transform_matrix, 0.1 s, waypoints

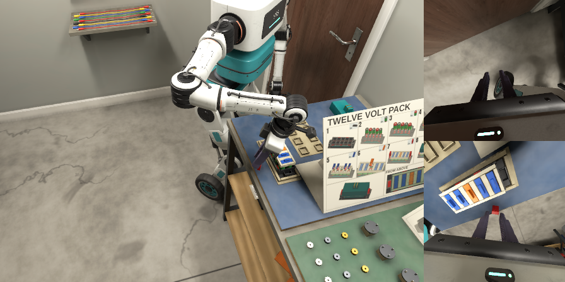R 335 -461 915, -27 -7 -96, 25 -97 0, 30. L 109 331 369, 0 0 -100, 57 -82 0, 30. Base. Camera 524 -1048 1672, -36 57 -74, 84 54 0
right matrix: 0.930 0.250 -0.269 0.335 0.241 -0.968 -0.069 -0.461 -0.278 0.000 -0.961 0.915; gripper: 0.030
left matrix: 0.824 0.566 0.002 0.109 0.566 -0.824 -0.001 0.331 0.002 0.002 -1.000 0.369; gripper: 0.030
base: 0.000 0.000 0.000

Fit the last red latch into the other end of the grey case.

right matrix: 0.930 0.257 -0.264 0.335 0.247 -0.966 -0.072 -0.461 -0.273 0.002 -0.962 0.907; gripper: 0.000
left matrix: 0.824 0.566 -0.004 0.110 0.566 -0.824 0.005 0.331 0.000 -0.006 -1.000 0.369
